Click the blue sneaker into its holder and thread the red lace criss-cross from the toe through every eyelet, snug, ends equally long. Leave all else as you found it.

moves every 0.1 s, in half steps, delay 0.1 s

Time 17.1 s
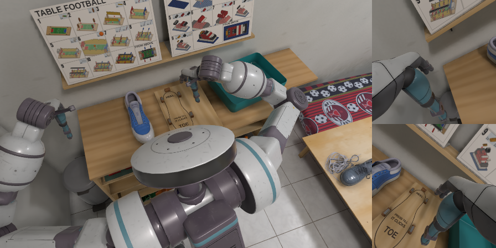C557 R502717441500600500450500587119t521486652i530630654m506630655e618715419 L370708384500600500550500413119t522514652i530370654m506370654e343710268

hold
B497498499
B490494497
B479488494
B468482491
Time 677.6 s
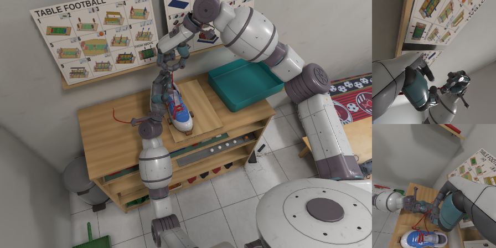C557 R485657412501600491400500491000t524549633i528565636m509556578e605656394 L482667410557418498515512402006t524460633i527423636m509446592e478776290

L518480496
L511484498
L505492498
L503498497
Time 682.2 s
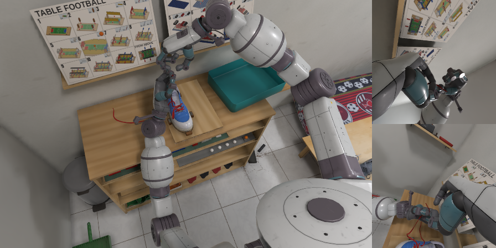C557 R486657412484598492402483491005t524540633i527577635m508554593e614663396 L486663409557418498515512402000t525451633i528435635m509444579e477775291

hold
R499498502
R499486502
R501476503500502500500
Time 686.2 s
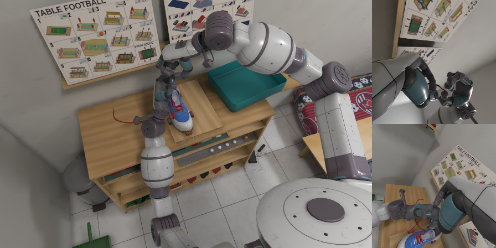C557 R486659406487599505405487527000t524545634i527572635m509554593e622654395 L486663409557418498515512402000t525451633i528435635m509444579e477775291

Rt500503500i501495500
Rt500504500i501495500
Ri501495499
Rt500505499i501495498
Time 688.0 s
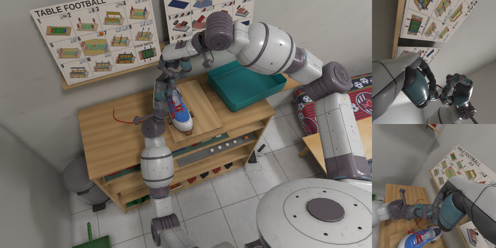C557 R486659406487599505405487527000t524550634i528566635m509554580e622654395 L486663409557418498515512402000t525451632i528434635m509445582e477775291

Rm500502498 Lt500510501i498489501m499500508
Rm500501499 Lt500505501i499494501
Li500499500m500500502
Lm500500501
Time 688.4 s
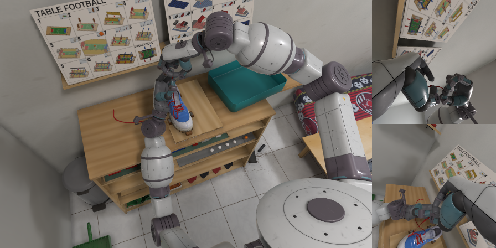C557 R486659406487599505405487527000t524550634i528566635m509556578e622654395 L486663409557418498515512402007t524461633i526422635m508446592e477775291

Lt500499500
hold
hold
hold
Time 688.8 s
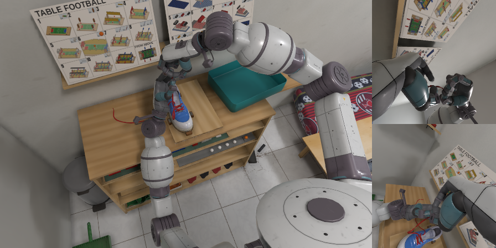C557 R486659406487599505405487527000t524550634i528566635m509556578e622654395 L486663409557418498515512402006t524460633i526423635m508445593e477775291

hold
hold
R499498502495508502500 L497506501499500497500t500501500
R500498506487526506500 L490516503500500494500
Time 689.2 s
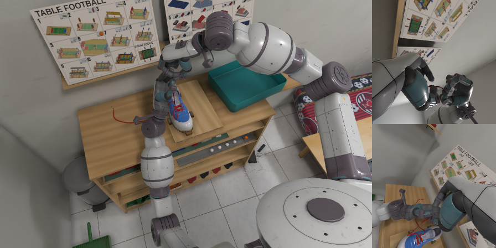C557 R486659406487599505405487527000t524550634i528566635m509556578e622654395 L486663409557418498515512402006t524460633i526423635m508445593e477775291

R499498508480538510500 L485524505501502490500
R499498510477542511500e511490498 L483524505501502490500
R499498510475544510500 L488520504
R499496508478544509500 L493510502501500496500
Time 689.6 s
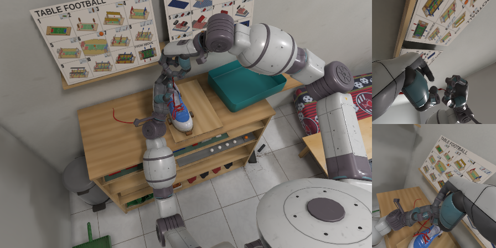C557 R485658407481598494417487553000t524550634i528566635m509556578e623654395 L482668410552415497515512402006t524461633i526423635m508445593e483777291

R498498506478542509500
R499496508478542509500
R501498509477542511500 L500500500
R499498508477542511500e501492498
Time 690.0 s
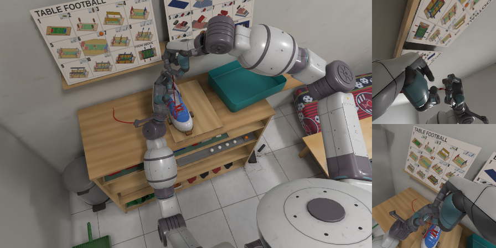C557 R485658408471595485438493578000t524550634i528566635m509556578e624653394 L482669410551414497515512402006t524461633i526423635m508445593e484778291

R498500506478542509500e497486497
R498498506478544509500
R498498506478544509500
R500498506478542509500
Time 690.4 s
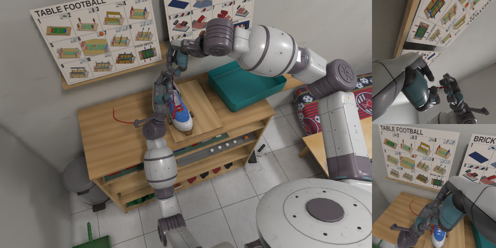C557 R484657410458589481466504594000t524550634i528566635m509556578e624651394 L482669410551414497515512402006t524461633i526423635m508445593e484778292

R501498504483532507500
R501500503490516503500
R500500500
hold
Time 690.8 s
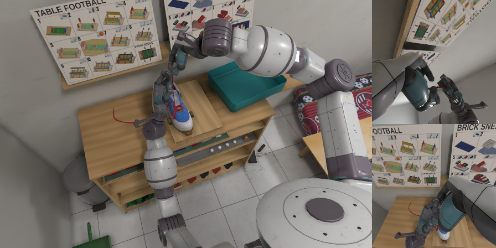C557 R484657410451585480483513598000t524550634i528566635m509556578e622650394 L482669410551414497515512402006t524461633i526423635m508445593e484778292

hold
hold
hold
hold
L506490502
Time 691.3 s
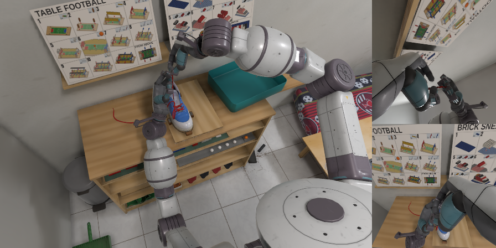C557 R483657410451585480483513598000t524550634i528566635m509556578e622650394 L482669410551414497515512402006t524461633i526423635m508445593e484778292

L512480502
L516476504
L516478504
L513484500
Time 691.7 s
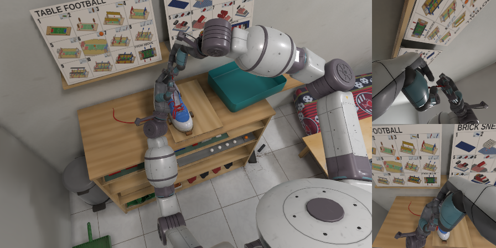C557 R483657410451585480483513598000t524550634i528566635m509556578e622650394 L484666411551414497515512402006t524461633i526423635m508445593e484777293

L508490496
hold
hold
hold
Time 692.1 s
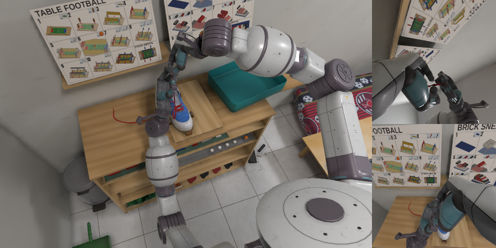C557 R483657410451585480483513598000t524550634i528566635m509556578e622650394 L486663410551414497515512402006t524461633i526423635m508445593e484777294

Lt500496500i500503500
Lt500495500i501505500
Lt500495500
Lt500496500i501505500
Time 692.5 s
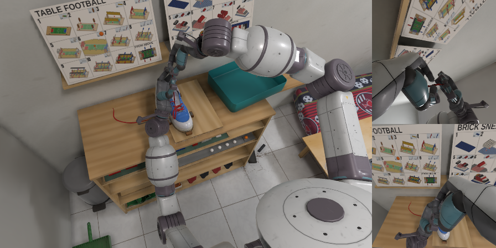C557 R483657410451585480483513598000t524550634i528566635m509556578e622650394 L486663410551414497515512402002t524458633i527425635m508445593e484777294

Lt500497500i500505500
Lt500497500i500505500
Lt500497500i500505500
Lt500496500i501505500
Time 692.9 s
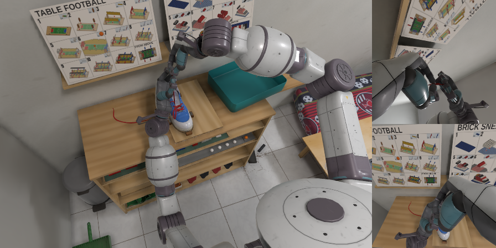C557 R483657410451585480483513598000t524550634i528566635m509556578e622650394 L486663410551414497515512402000t524454633i527431635m508445593e484777294

Lt500496500i501505500
Lt500495500i501505499
Lt500494499
Lt500497498i500503498
Lt500495497i501505497m500500497
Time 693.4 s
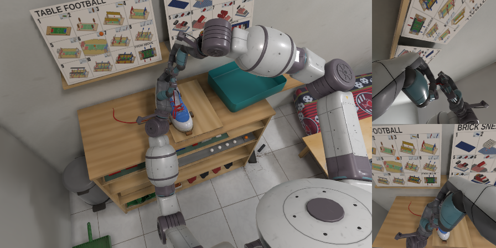C557 R483657410451585480483513598000t524550634i528566635m509556578e622650394 L486663410551414497515512402000t524451635i528435637m508445593e484777294

Lt500493495i501507495m500501496
hold
Lm500500496
Lm500500496
Lm500500496
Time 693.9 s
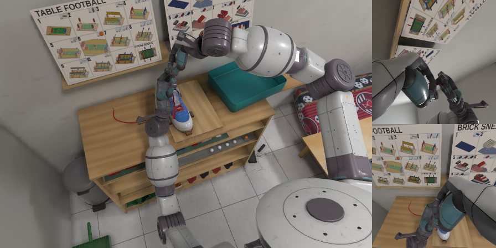C557 R483657410451585480483513598000t524550634i528566635m509556578e622650394 L486663410551414497515512402000t524451634i528435636m508446588e484777294

Lm500500496
Lm500500496
Lt501491495i502509495m500500496
Lt501490494i502510494m500500497
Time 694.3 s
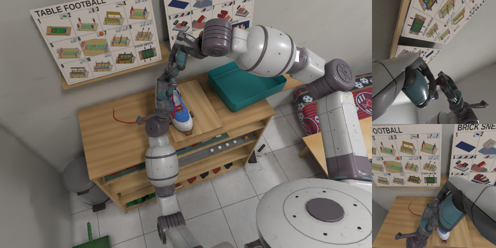C557 R483657410451585480483513598000t524550634i528566635m509556578e622650394 L486663410551414497515512402000t524451634i528435635m508446583e484777294

Lm500499497
Lt501489494
Li502510494m500499499
hold
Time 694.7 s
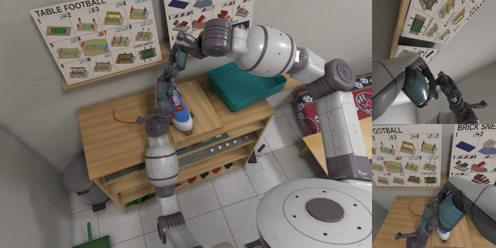C557 R483657410451585480483513598000t524550634i528566635m509556578e622650394 L486663410551414497515512402000t524450633i528435635m509445579e484777294

hold
hold
Rt501509495i502492495m500500501
Rt500502497i500499497m500499506
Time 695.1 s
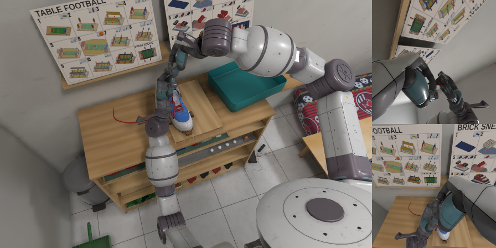C557 R483657410451585480483513598000t524550634i528566635m509556578e622650394 L486663410551414497515512402000t524450633i528435635m509445579e484777294

Rt500494499i499507499m500501509
Rt500491500i499510500m500499512
Rt500491501i499510501
Rt500495501i499505501
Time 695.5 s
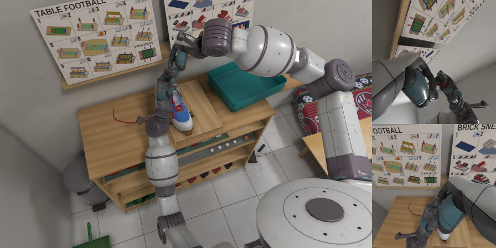C557 R483657410451585480483513598000t524544633i527573635m509555589e622650394 L486663410551414497515512402000t524450633i528435635m509445579e484777294

Rm500500502
Ri500499500
hold
hold
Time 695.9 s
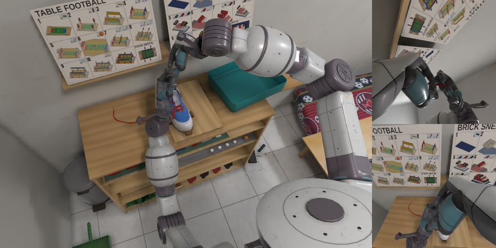C557 R483657410451585480483513598004t524540634i527576635m509555593e622650394 L486663410551414497515512402000t524450633i528435635m509445579e484777294

hold
hold
R504494501
R509482503
R518474509
